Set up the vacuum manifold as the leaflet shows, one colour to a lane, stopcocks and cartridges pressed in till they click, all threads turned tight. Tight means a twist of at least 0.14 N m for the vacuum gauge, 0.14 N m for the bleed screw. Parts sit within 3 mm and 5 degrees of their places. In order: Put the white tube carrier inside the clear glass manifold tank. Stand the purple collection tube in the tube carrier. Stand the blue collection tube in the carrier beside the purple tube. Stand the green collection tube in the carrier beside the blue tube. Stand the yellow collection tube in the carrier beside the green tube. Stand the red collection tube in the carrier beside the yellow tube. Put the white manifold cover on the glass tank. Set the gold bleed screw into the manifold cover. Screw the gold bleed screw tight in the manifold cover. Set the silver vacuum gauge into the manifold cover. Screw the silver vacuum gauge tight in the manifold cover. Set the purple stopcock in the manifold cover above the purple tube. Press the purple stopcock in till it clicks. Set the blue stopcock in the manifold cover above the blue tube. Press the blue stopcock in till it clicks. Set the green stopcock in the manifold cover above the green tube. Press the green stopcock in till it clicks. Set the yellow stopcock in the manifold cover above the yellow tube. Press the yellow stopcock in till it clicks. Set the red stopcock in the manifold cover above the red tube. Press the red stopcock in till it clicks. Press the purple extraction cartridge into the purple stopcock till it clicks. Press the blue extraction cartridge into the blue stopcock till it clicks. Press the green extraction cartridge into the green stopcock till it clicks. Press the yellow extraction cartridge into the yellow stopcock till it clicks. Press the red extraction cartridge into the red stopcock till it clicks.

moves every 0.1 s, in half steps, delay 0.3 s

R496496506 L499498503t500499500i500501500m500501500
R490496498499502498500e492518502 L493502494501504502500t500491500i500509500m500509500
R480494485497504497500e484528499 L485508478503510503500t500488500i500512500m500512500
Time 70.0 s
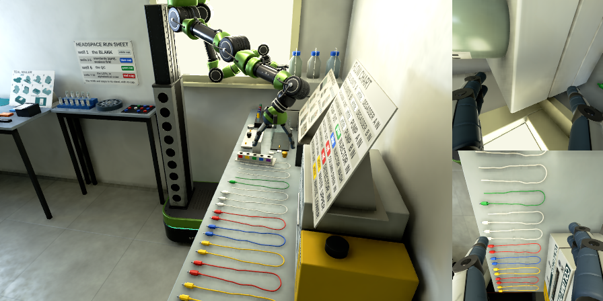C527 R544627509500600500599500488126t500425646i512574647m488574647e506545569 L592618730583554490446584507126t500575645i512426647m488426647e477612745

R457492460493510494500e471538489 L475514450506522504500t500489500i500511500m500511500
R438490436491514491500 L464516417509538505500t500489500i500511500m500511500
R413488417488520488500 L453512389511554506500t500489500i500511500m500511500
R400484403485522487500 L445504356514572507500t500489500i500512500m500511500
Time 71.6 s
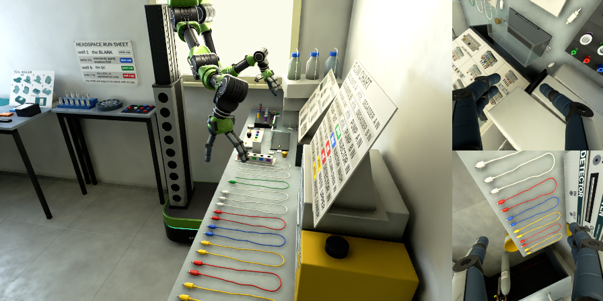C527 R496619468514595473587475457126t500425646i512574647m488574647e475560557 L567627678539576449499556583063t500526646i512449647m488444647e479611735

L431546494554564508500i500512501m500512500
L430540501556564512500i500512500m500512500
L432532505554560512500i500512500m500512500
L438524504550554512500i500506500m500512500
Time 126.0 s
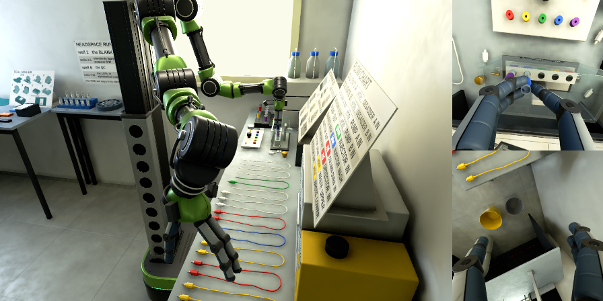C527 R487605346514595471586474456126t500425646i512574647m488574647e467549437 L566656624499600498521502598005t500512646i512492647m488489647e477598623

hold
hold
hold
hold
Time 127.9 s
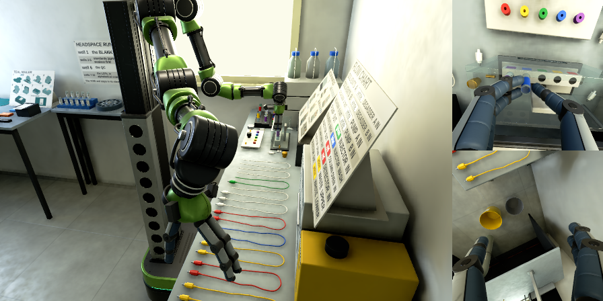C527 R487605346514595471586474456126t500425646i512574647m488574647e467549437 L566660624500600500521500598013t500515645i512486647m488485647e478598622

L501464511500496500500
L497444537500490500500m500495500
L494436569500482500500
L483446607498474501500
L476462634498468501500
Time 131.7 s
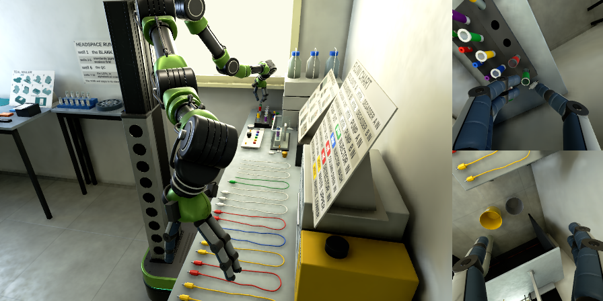C527 R487605346514595471586474456126t500425646i512574647m488574647e467548437 L550654730500600500432500574024t500521645i512480647m488480647e497582663

hold
L498506501
hold
hold
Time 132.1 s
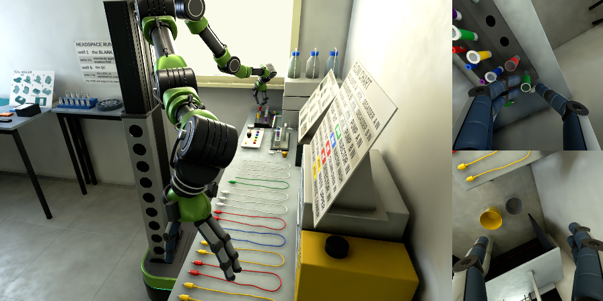C527 R487605346514595471586474456126t500425646i512574647m488574647e467548437 L551661730500600500432500574024t500521645i512480647m488480647e500580664

hold
Lt500496500i500505500m500506500
hold
Lt500496500i500505500
Lt500496500i500505500m500506500
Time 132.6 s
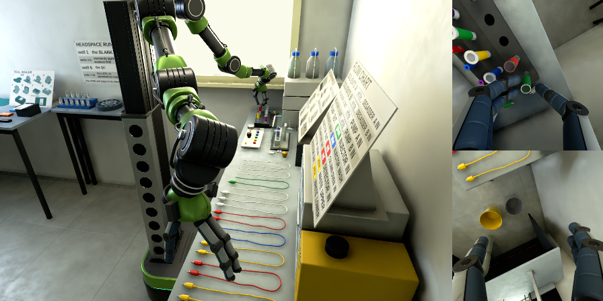C527 R487605346514595471586474456126t500425646i512574647m488574647e467548437 L551661730500600500432500574023t500521645i512481647m488481647e500580664

Lt500496500i500505500m500506500
Lt500496500i500505500m500506500
Lt500496500i500505500m500506499
Lt500501500i500503500m500506499
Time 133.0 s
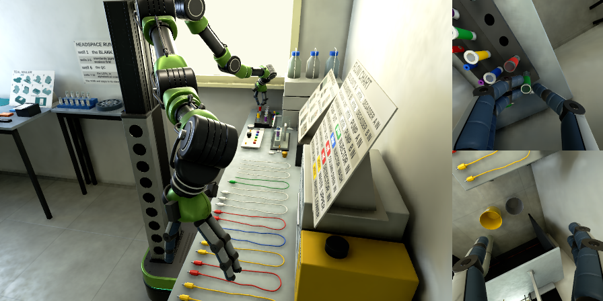C527 R487605346514595471586474456126t500425646i512574647m488574647e467548437 L551661730500600500432500574011t500515645i512487647m488488647e500580664

Lt500497499i500502499m500503499
Lt500494497i500504498m500504498
Li500503498m500502498
Li500504498m500503498
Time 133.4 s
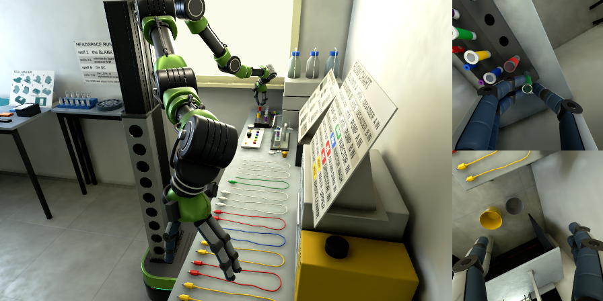C527 R487605346514595471586474456126t500425646i512574647m488574647e467548437 L551661730500600500432500574007t500515646i512489647m488492647e500580664

hold
Lt500495499m500504499
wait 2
L500482504
L502460504500498500500
L498426496500500500500
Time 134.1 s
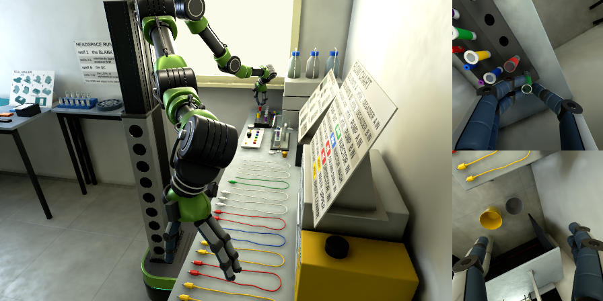C527 R487605346514595471586474456126t500425646i512574647m488574647e467548437 L551661730500600500432500574006t500513645i512489646m488491647e500580664

L495400485499504498500
L508378470502510495500
L519372451504518494500
L521390416501526497500
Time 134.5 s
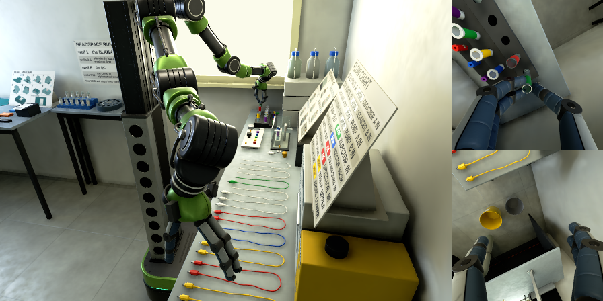C527 R487605346514595471586474456126t500425646i512574647m488574647e467548437 L551655730500600500432500573006t500513645i512489646m488491647e497583662

L514418381497532503500
L512448354495538504500
L515468341495542504500
L521482336496546502500
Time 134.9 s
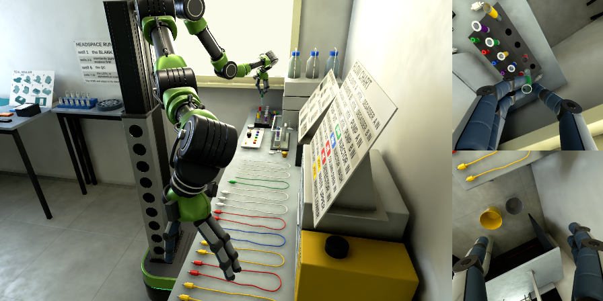C527 R487605346514595471586474456126t500425646i512574647m488574647e467548437 L554636721502600502440500580006t500513645i512489646m488491647e493588654

L523492335496548502500
L525496334497548499500
L525498334496548500500
L525492334496548500500
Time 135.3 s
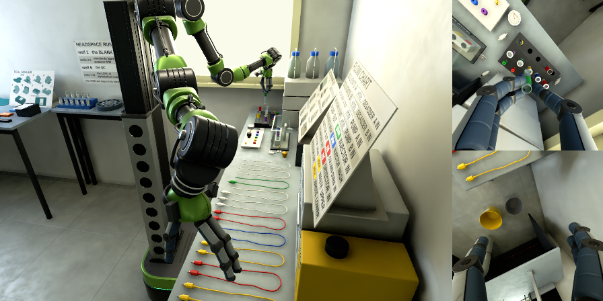C527 R487605346514595471586474456126t500425646i512574647m488574647e467548437 L557630696500600500459500591006t500513645i512489646m488491647e488593642

L524488337496546500500
L526490336497546499500
L527498338497546497500
L528518346497544497500
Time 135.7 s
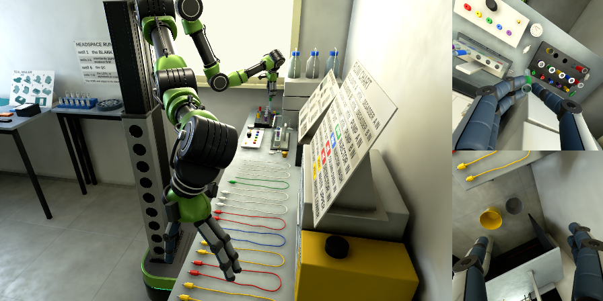C527 R487605346514595471586474456126t500425646i512574647m488574647e467549437 L561630673500600499482501598006t500513645i512489646m488491647e484596635

L524540361495540498500
L517568398496528500500
L509586439498518501500
L502584475
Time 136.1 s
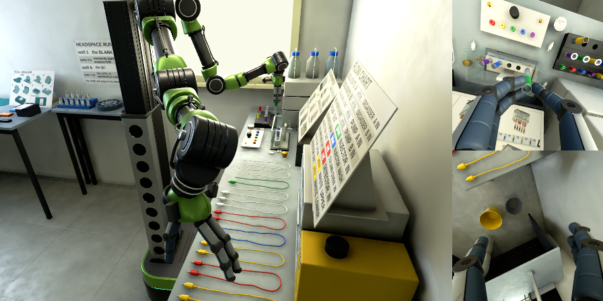C527 R487605346514595471586474456126t500425646i512574647m488574647e467549437 L567630644500600498510502599006t500513645i512489646m488491647e481597626

L497570495
L496550502
L496534502
L496520502
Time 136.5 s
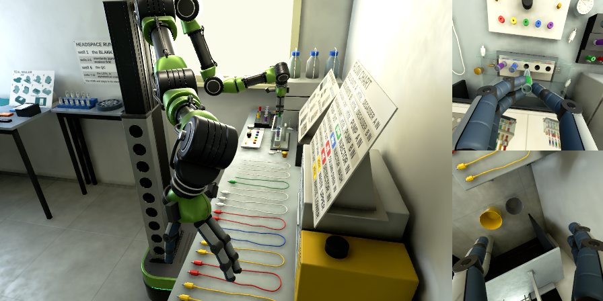C527 R487605346514595471586474456126t500425646i512574647m488574647e467549437 L569642633499600497520503598006t500513645i512489646m488491647e480597625

hold
hold
hold
hold
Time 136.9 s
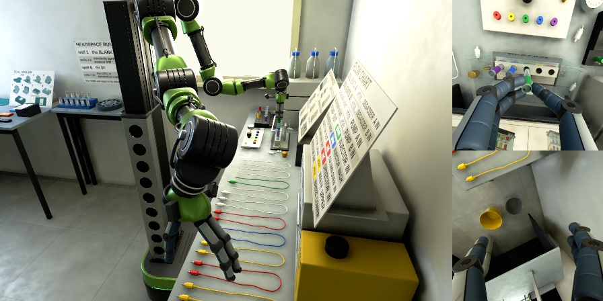C527 R487605346514595471586474456126t500425646i512574647m488574647e467549437 L569648633500600497520503598006t500513645i512489646m488491647e479597625

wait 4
L498506501
L499516498
L499526498
L498534501
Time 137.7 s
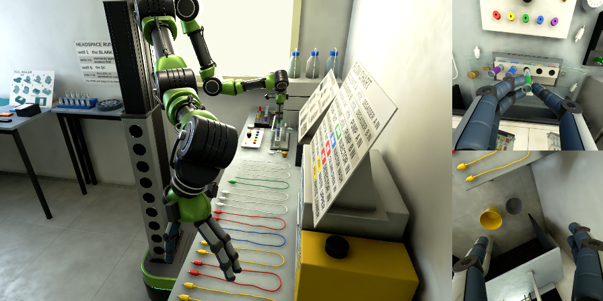C527 R487605346514595471586474456126t500425646i512574647m488574647e467549437 L568648633500600497520503598006t500513645i512489646m488491647e479598625

L496542502502500499500
L496546500504500498500
L494540501505500497500
L496530500
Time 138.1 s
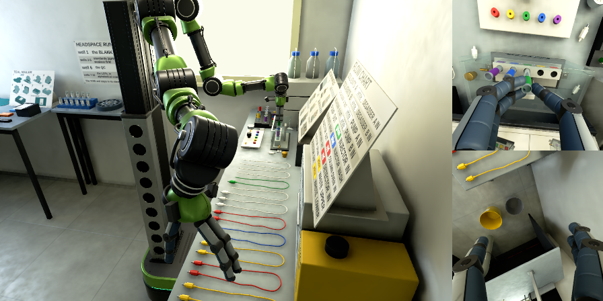C527 R487605346514595471586474456126t500425646i512574647m488574647e467549437 L569653633500600497520503598006t500513645i512489646m488491647e479598625

hold
hold
hold
hold
